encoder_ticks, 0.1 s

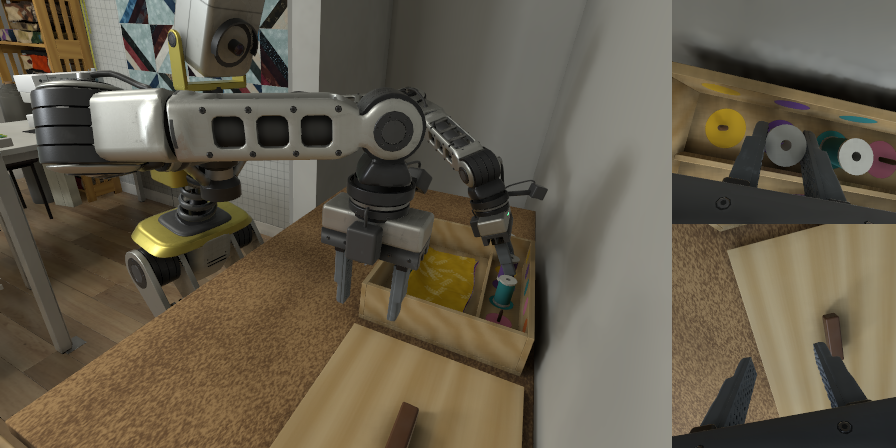R joints 110 27 -103 67 -72 93 -61, 546 -172 967, 0 0 -100, 98 17 0, 55. L joints 101 32 -114 73 81 -58 56, 641 232 859, 46 8 -88, 17 -99 0, 30. Torso joints 313. Base. Camera 714 -485 1241, -52 73 -44, 80 60 5
3295,2351,874,2812,1226,3106,1353,55,3198,2418,751,2879,2965,1387,2686,30,313,0,0,2048

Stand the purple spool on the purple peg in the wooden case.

3295,2352,874,2812,1226,3106,1353,55,3191,2417,750,2878,2960,1392,2689,25,313,0,0,2048
